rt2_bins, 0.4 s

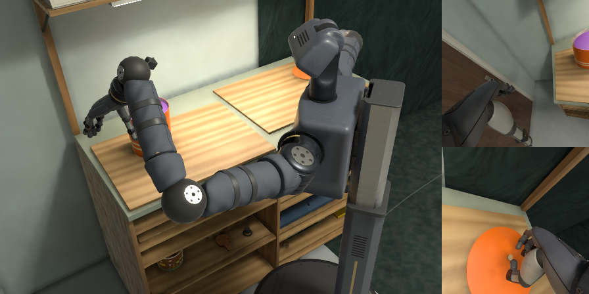R 266 -898 40, 0 0 -100, 24 -97 0, 13, tips 17 27 106, 17 67 108, 7 43 74, -10 40 66, -21 39 59. L 519 321 405, 0 0 -100, -100 0 0, 96, tips 15 12 123, 21 -106 124, 4 -106 125, -13 -107 122, -28 -104 102. Base. Camera -138 1104 1056, 34 -73 -59, -92 -38 -6

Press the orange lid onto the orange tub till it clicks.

0 128 129 111 128 128 128 240 128 129 128 129 124 128 128 128 128 128 128 128 128 128 128 128 128 128 128 128 128 0 128 128 128 128 128 128 128 128 128 128 128 128 128 128 128 128 128 128
